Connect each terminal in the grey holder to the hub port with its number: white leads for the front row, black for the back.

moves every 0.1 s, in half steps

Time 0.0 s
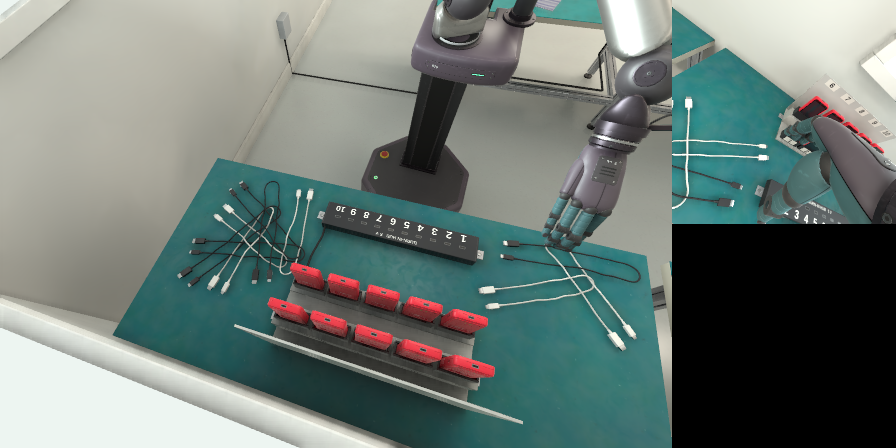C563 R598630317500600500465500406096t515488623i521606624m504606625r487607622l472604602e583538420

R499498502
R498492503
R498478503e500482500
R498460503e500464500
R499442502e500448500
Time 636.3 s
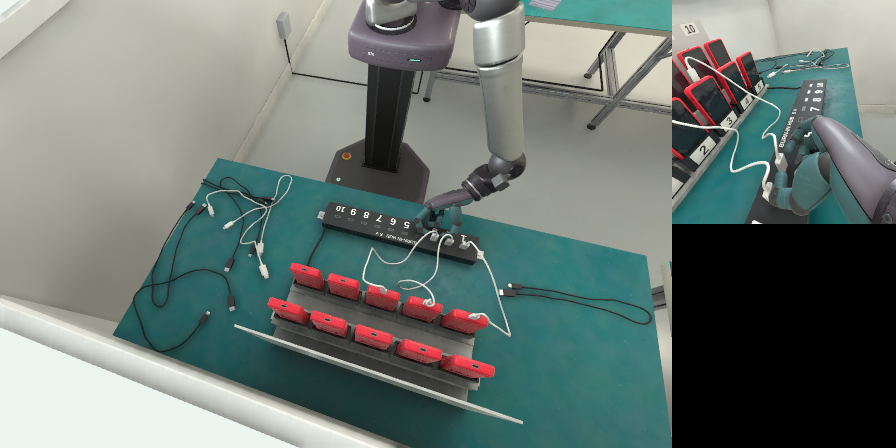C563 R549677329479566428404500528015t516525606i517567608m507543568r490541559l478540553e557570393

R500496500m500500506r500500504
R501486498497506500500m500500505r500500502l501500502
R501476498496512502500t501499500r500500502l500500502
R502470497494516501500t501500500
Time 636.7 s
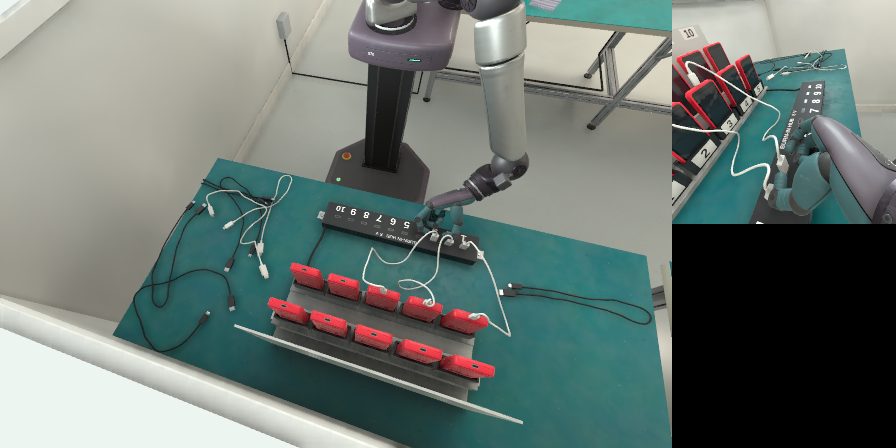C563 R549675328476566428405500531016t517524606i517567608m507543574r490541563l478539558e557569393

R502472497496518502500r500500502
R501480498t501501500r500500502l501500501
Rt500503500
R499494502497504500500t501503500r500499501
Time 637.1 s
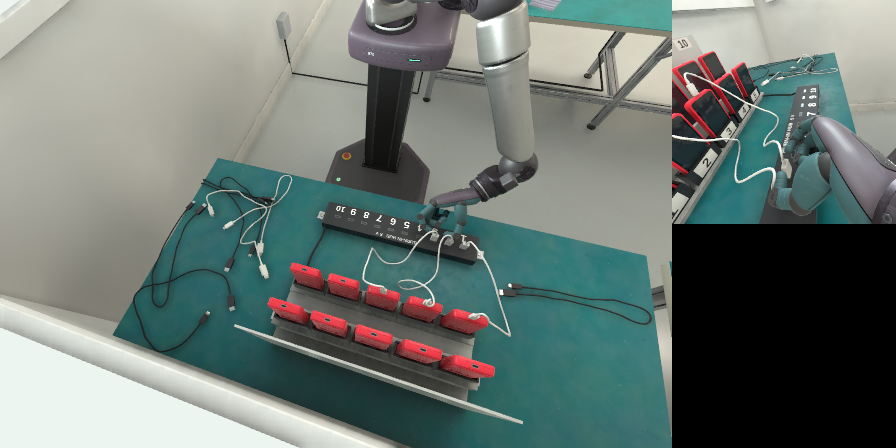C563 R549673328471564429407500538014t516525606i517567608m507543574r490541565l479539559e558569393

Rt501506500i500495500l500500501
Rt501511500
Ri500495500
Ri500495500
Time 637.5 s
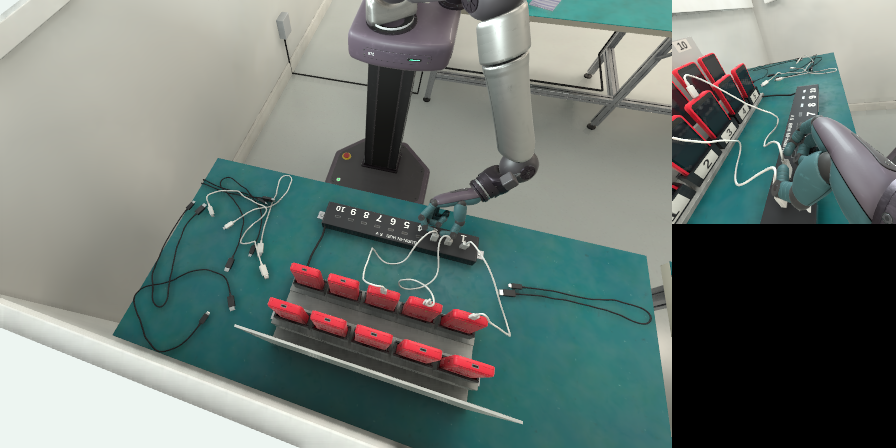C563 R549672328471564429408500538003t517535607i518562608m507543574r490540566l479539560e558570393

Rt501499499i501495500
Rt501498500
Rt501500500
Rt501500500
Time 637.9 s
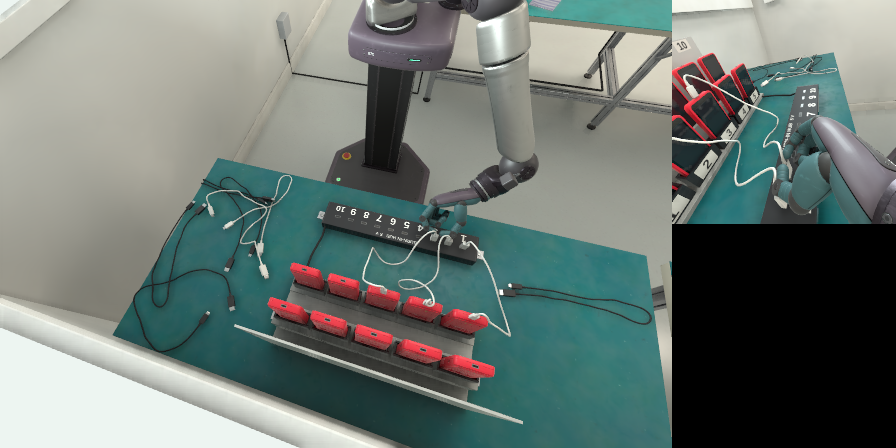C563 R549672328471564429408500538001t517534607i519557608m507543574r490540566l479539560e558570393

R499498502t501503498i500496498r500500499l500500499
Rt501503499i499500500r499500500l500500499
Rt501503499i501498499
R499502502t500500501i500501501r500500501l500500501
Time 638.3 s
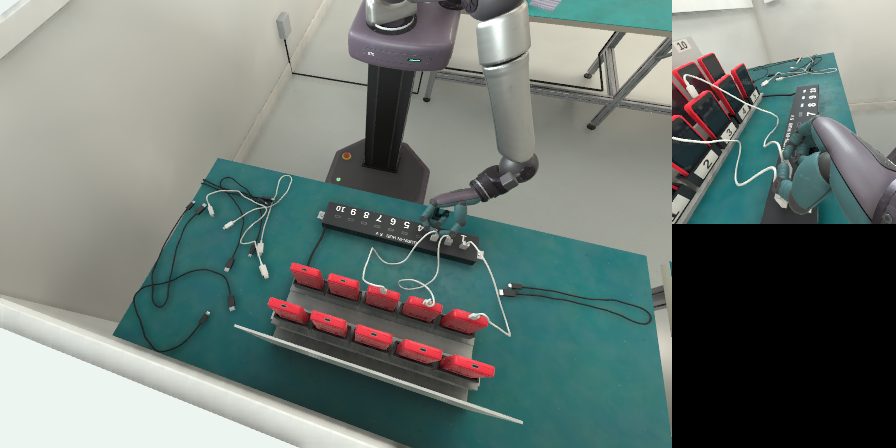C563 R549672328471564429408500538000t517536606i519556607m507543574r490540566l479539559e558570393

R499506502t500502499i500498499r501500500l501500500
R499510502t500501501i499501501
R499512502t500501500
R498514503t500500501r499500500
